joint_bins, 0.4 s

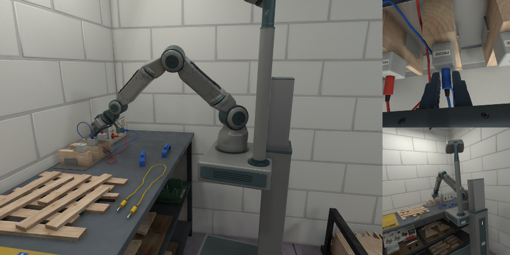R joints -35 42 -24 96 15 0 7, 740 164 132, 73 0 -69, -1 100 0, 17. Torso joints 538. Base. Camera -122 1143 467, 32 -92 -24, -95 -32 0

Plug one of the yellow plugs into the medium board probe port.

119 112 126 144 134 135 134 75 128 128 128 128
